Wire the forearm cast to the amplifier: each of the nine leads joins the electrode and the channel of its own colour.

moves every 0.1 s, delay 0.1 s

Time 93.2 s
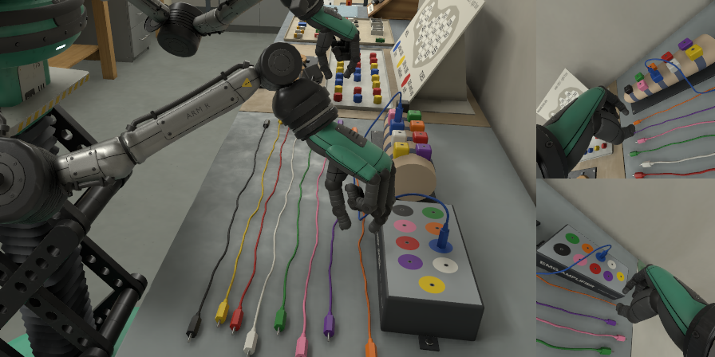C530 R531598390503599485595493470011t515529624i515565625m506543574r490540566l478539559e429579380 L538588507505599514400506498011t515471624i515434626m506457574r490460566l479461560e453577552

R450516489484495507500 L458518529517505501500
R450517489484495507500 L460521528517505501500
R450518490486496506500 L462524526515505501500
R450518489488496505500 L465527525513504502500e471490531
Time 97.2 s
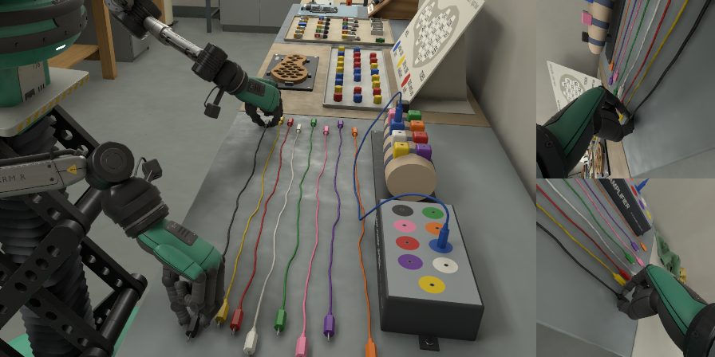C530 R477626377496597475599500486002t515535624i516561626m506543574r490541566l478539559e380566354 L501627535510582557401500517003t515466624i515440626m506457574r490460566l479461560e422574580

Rt500502499i501495498 Lt500495498i501507497m500500499r500500499l500500498
Rt500506497i501491496m500500498r500500498l500500499 Lt501491497i502511496m500500497r500500497l501500497
R498502500m500500497r500500497l501500497 L498501500t501490496i502512496
R493500502t501509498i501491498 L492500500t501494498i501507498m500500497r500500497l501499497
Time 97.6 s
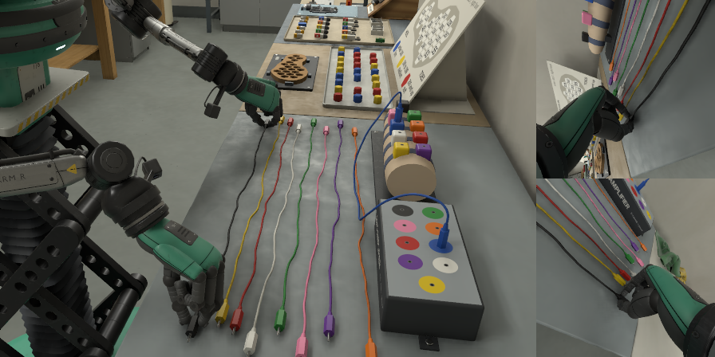C530 R477626377496597475599500486000t515536624i516559626m506543574r490541565l478539559e380566354 L501627535510582557401500517001t515465624i516442625m506457573r490460565l479461558e422574580

R485499504500499500500i501492498m500500497r500500497 L484499500m500500497r500500497
R475499506m500500497r500500497l500501498 L474499501m500500497l500500498
R469499507500498500500m500500497 L467499501m500500497r500499498l500500498
R468500508 L466499501500501500500t501495499i501505499m500500497r499499498e489484513
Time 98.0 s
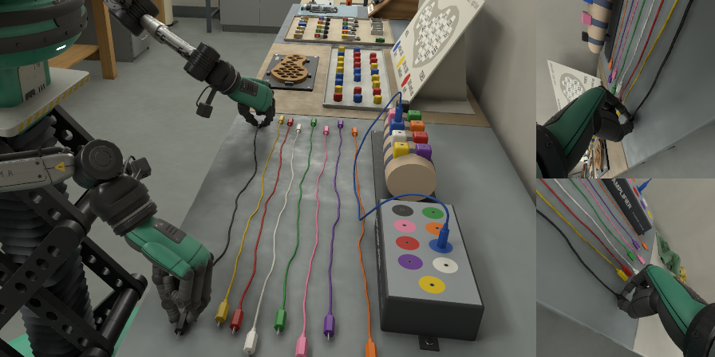C530 R472626378496597475599500487000t515537625i516558626m506543570r490540562l479540556e376562352 L496627535509582556401500517000t515465624i516442625m506456569r491460561l479460555e420572582

R471500508500498500500m500500498r499501499l500500499e487475493 L469500501t501494498i501506498m500500497l500499498
R478501506e491481495 L476501501t501495499i501505499m500499498r499499498
R485501504t501506498i501494498 L483502501t500497499i500503499m500500499r500499499
R492501502t500502499i500498499m500500501r501500500 L491501500t500499500i500501500m500500501r500500501l500500501
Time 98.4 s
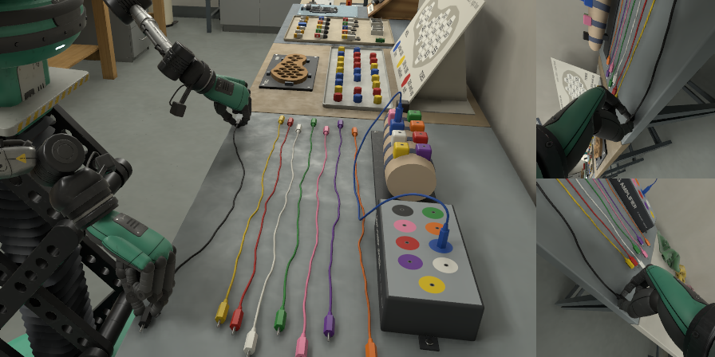C530 R461626381497597475599500489000t515537625i516558626m506544568r490541560l478540555e371552350 L483627535510582556402500518000t515464624i516443625m506456566r490459559l479459553e415567586

R496501501500500501500t500499500i500501500l500500501 Lt500501500i500500499l500501501
Rt500498500i500501500 L499501500t500502500i500499500
Rt500498500i500501500 Lt500503500i500499500
Rt500497500i500502500 Lt500503500i500498500
